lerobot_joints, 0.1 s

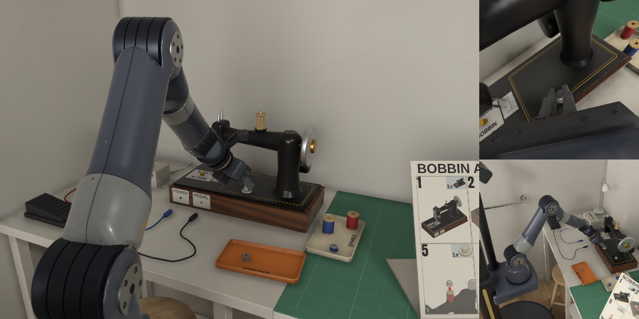R joints -3 46 82 -62 28 -93, 675 -55 96, 58 -38 -72, -54 -84 0, 14. Torso joints 463. Base. Camera -311 -305 561, 90 25 -36, 26 -96 0
{"j1.pos": -3.3, "j2.pos": 46.2, "j3.pos": 82.4, "j4.pos": -61.7, "j5.pos": 27.6, "j6.pos": -93.4, "grip.pos": 13, "t1.pos": 462.7, "forward.pos": 0.0, "left.pos": 0.0, "turn_left.pos": 0.0}

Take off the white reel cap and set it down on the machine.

{"j1.pos": -3.3, "j2.pos": 47.3, "j3.pos": 82.7, "j4.pos": -64.1, "j5.pos": 26.9, "j6.pos": -90.6, "grip.pos": 0, "t1.pos": 462.8, "forward.pos": 0.0, "left.pos": 0.1, "turn_left.pos": 0.0}
